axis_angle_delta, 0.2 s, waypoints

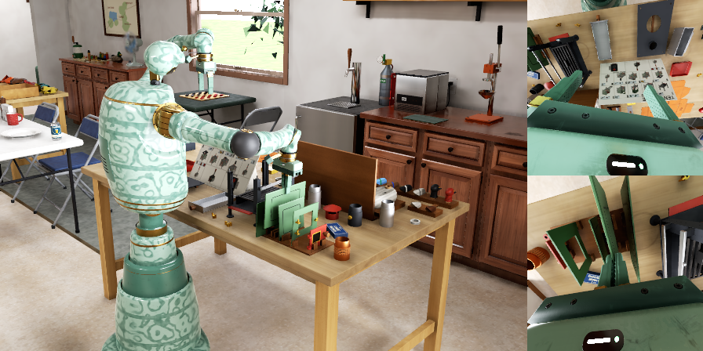R 441 -341 186, -2 5 -100, -34 94 6, 4. L 309 170 499, 0 0 -100, 0 100 0, 110. Base. Camera -436 -2069 872, 39 87 -31, 91 -41 0

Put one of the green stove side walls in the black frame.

right position: 0.1 0.1 5.4; rotation: -0.18 -0.39 0.90 1.1; gripper: 0.0
left position: 0.0 0.0 0.0
base: 0.0 0.0 0.0
